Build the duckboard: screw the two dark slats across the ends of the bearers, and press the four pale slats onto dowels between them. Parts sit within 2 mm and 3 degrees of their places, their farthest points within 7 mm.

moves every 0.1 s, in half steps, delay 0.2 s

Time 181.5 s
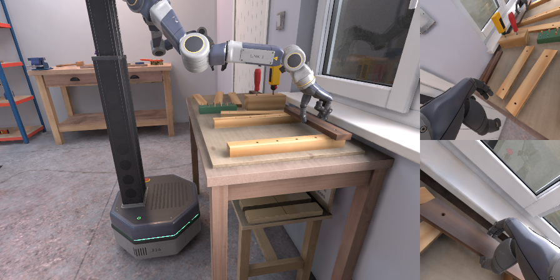C522 R596557441499600499599501516043t515517624i524575625m506575625r490543556l478541551e493501439 L517528623500600500410500544052t515487624i524420625m506420625r490460566l479461560e420494643

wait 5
Rt500510499i500495500m500495499
Rt501500500i500499500m500499500
Rt500499500i500501500m500502500
Rt500498500i500503500m500503500
Rt500497500i500504500m500504500
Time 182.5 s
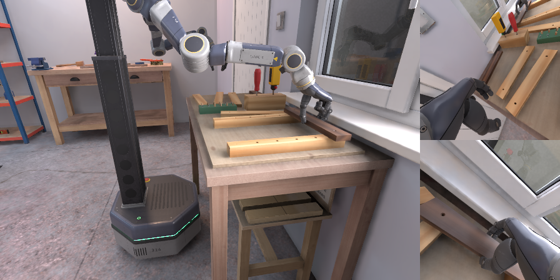C522 R596557441499600499599501516046t515515624i524576625m506576625r490543556l478541551e493501439 L517528624500600500410500544052t515487624i524420625m506420625r490460566l479461560e420494643

Rt500494500i500507500m500507500r500499502l500499502
Ri500506500r500496503l500499504
Rt500497500r500499505l500499503
Rr500499503l501498503
Rr500501505l501498503
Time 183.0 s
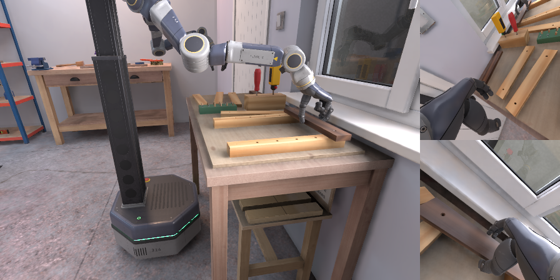C522 R596557441499600498599501516059t515509624i524583625m506583625r490540559l478540555e493501439 L517528624500600500410500544052t515487624i524420625m506420625r490460566l479461560e420494643

R498490501r500499505l501499503
R498472501
R497450499r500500502l500500502
R497432499r500500501
R497432499r500500501l500500501
